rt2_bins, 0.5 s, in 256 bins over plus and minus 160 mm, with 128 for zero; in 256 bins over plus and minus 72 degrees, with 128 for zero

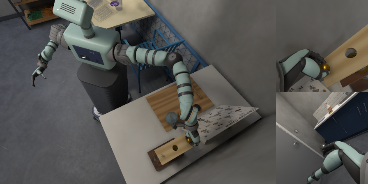R 297 -334 197, 67 73 -10, 69 -67 -28, 81, tips 13 -10 103, 18 89 104, 3 90 105. L 389 724 300, -1 -1 -100, -57 -82 1, 18, tips 16 -25 104, 20 -55 105, 6 -56 105. Base. Camera 628 492 1115, -46 -13 -88, -31 95 3

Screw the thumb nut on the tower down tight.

0 128 128 128 128 128 128 0 128 128 128 128 128 128 128 128 128 128 129 130 129 128 39 242 127 139 132 129 123 129 129 123 130 128 128 128
